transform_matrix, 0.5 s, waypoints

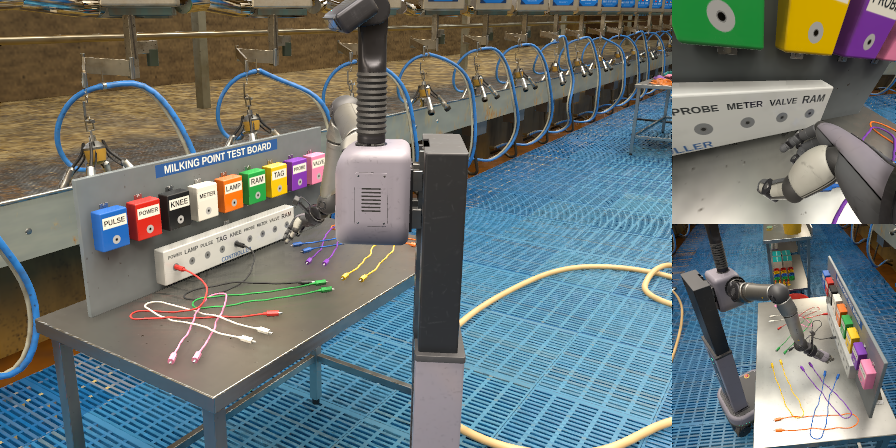R 336 -540 862, 59 22 -77, 27 -96 -6, 29, tips 13 11 105, 12 67 106, 5 37 62, -9 34 56. Base. Camera -14 1433 1530, 9 -95 -30, -100 -10 0
matrix: 0.756 0.272 0.595 0.336 0.175 -0.960 0.217 -0.540 0.630 -0.060 -0.774 0.862; gripper: 0.029; thumb: 0.013 0.011 0.105; index: 0.012 0.067 0.106; middle: 0.005 0.037 0.062; ring: -0.009 0.034 0.056
base: 0.000 0.000 0.000

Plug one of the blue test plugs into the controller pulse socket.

matrix: 0.691 0.460 0.558 0.292 0.352 -0.888 0.297 -0.656 0.632 -0.009 -0.775 0.851; gripper: 0.028; thumb: 0.013 0.010 0.104; middle: 0.005 0.037 0.063; ring: -0.009 0.034 0.055
